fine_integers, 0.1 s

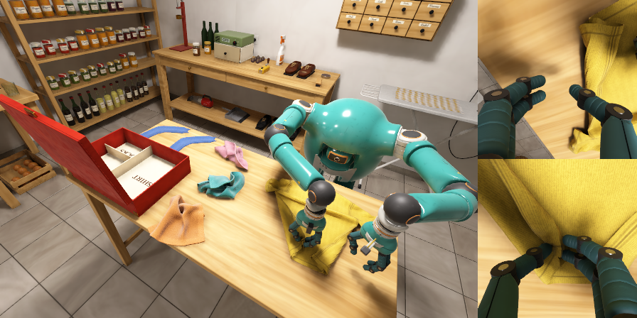R 620 -3 23, 0 1 -100, -16 99 1, 13, tips 0 -16 145, 12 15 146, -12 13 147. L 621 168 78, -1 0 -100, -43 -90 1, 31, tips 0 25 145, 12 -24 147, -12 -23 147. Base. Camera 1116 -7 714, -68 -37 -63, -51 86 5
61987,-326,2302,2595,-31302,-117,1254,0,-1596,14523,1152,1487,14641,-1152,1250,14671,62123,16753,7825,30608,-6882,-84,3120,0,2474,14525,1152,-2374,14677,-1151,-2338,14674,0,0,0

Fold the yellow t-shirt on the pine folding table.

61988,-328,2297,2595,-31302,-118,471,0,-1196,14523,1152,1101,14640,-1152,750,14671,62124,16754,7823,30608,-6881,-84,3142,0,2479,14519,1151,-2409,14686,-1152,-2439,14685,1,1,0
